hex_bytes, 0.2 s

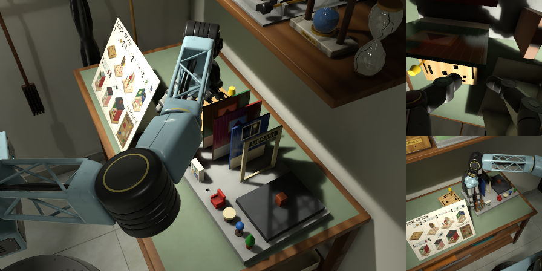R -10 779 913, -3 96 29, -84 13 -52, 37, tips 0 -31 176, 30 125 157, 0 29 178, -30 125 157. Base. Camera 973, 0 71 70, 100 0 0

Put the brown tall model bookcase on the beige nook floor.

823A1F73C79F7CA7DFC17800800800800800800800800800800800800800800800
